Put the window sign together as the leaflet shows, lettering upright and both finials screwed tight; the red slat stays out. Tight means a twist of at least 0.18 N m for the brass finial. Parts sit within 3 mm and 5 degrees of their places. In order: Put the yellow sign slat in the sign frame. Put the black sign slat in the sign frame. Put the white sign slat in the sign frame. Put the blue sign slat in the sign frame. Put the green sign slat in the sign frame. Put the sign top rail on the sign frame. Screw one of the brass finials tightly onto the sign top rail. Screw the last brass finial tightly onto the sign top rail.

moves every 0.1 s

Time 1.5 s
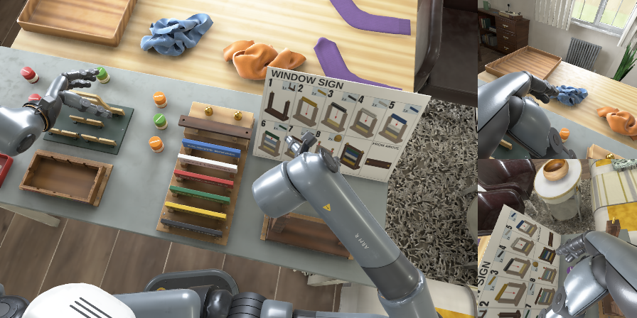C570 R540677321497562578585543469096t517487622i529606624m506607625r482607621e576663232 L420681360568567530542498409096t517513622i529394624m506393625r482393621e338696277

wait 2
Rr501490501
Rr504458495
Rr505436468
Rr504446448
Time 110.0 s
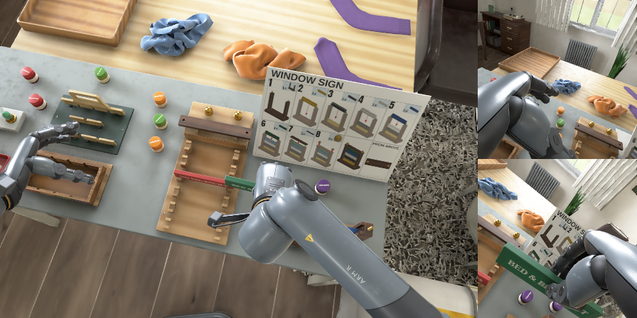C570 R515683303501599511525489596007t517535623i525558625m506558624r487542557e574629213 L424661315568567530542498409096t517513622i529394623m506393625r482393621e342677231

R554499481
R553500481499500500500e509534447
R553500481e503535451
R549501482498500500500e499529457
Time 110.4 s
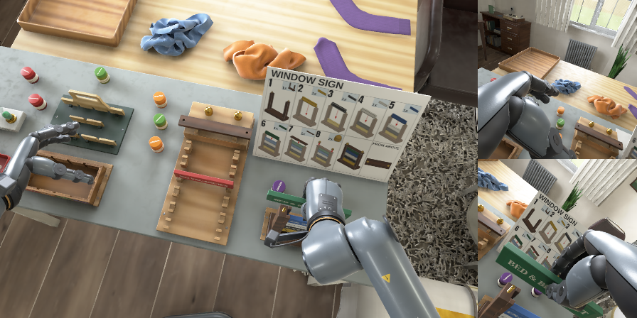C570 R541683294500599510525490596007t517535623i525558625m506558624r487542557e578643190 L424661315568567530542498409096t517513622i529394623m506393625r482393621e342677231

R544503485e496521466
R528507491
R513511496
R504508499
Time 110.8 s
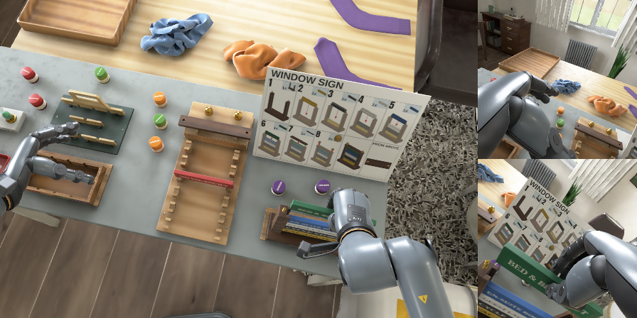C570 R551686290500600509525491596007t517535623i525558625m506558624r487542557e577649180 L424661315568567530542498409096t517513622i529394623m506393625r482393621e342677232

hold
hold
hold
R499509498502498498500
R498518498503496495500e498495491
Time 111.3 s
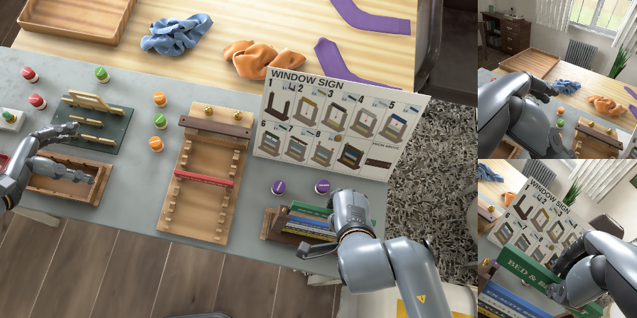C570 R551688290502599510524490597007t517535623i525558625m506558624r487542557e576650179 L424661315568567530542498409096t517513622i529394623m506393625r482393621e342677231

R498517498502497496500e498492494
R499511499e499496499
R500507500
R500505501
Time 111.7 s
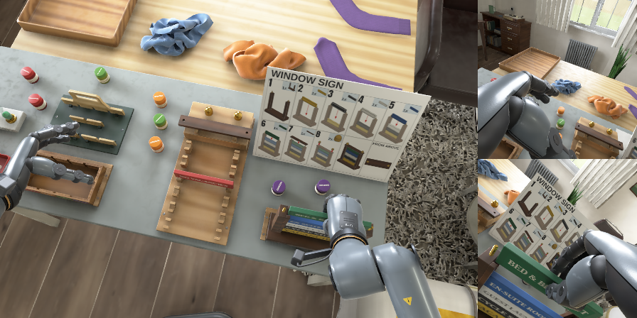C570 R551694290505599512521487597007t517535623i525559625m506558624r487542557e576648177 L424661315568567530542498409096t517513622i529394623m506393625r482393621e342677232

R498504500
R497503500
R498503500500500501500
R500504500501499503500e499498496
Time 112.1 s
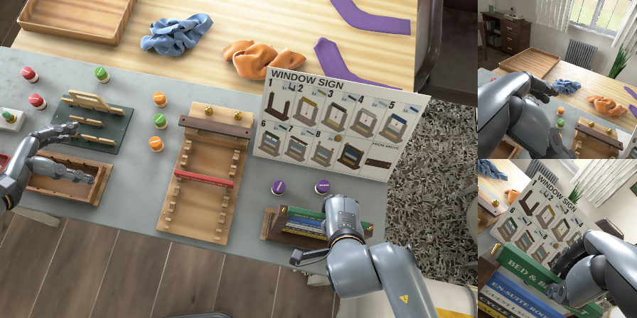C570 R550695290504599512521487597007t517535623i525558625m506558624r487542557e576647178 L424661315568567530542498409096t517513622i529394623m506393625r482393621e342677232

R501506499501499503500e498496496
R501508499500500503500e499495497
R501505500e500497498
hold
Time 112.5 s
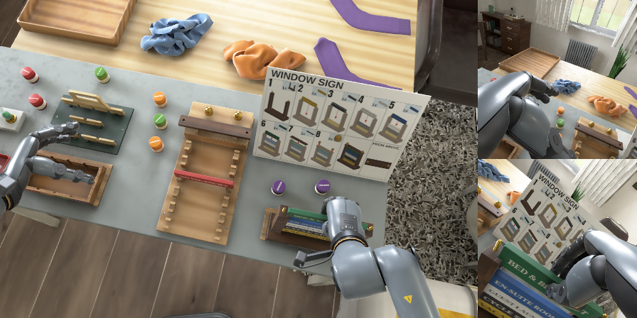C570 R551698290500599512521488597007t517535623i525559625m506558624r487542557e575646177 L424661315568567530542498409096t517513622i529394623m506393625r482393621e342677231

hold
R500500499
hold
R500504500
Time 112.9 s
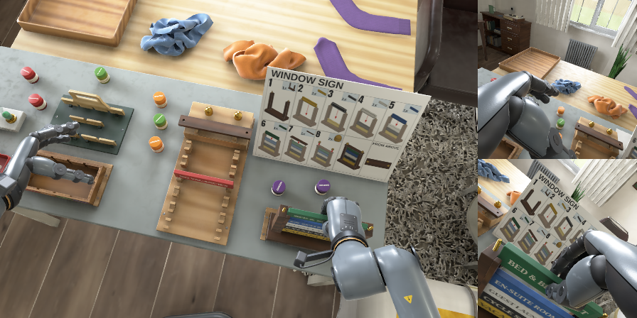C570 R551698290500599513521488597007t517535623i525559625m506558624r487542557e575646177 L424661315568567530542498409096t517513622i529394623m506393625r482393621e342677231

R500509500
R500512500
R500513500
R500511500e500492503
